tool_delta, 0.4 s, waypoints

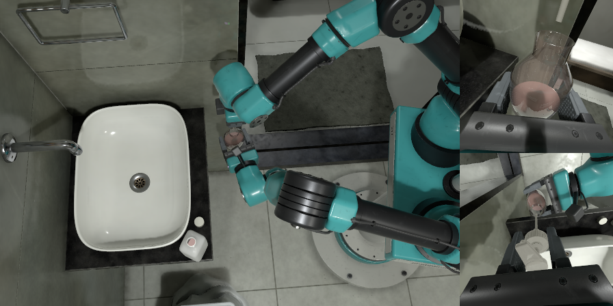R 5 1100 490, 0 100 0, 12 0 -99, 33. L 2 1282 496, -34 13 93, 94 -1 34, 66. Camera 2077, -1 94 33, 100 1 0

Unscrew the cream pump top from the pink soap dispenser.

R500500493500500503496 L500500500500500500495
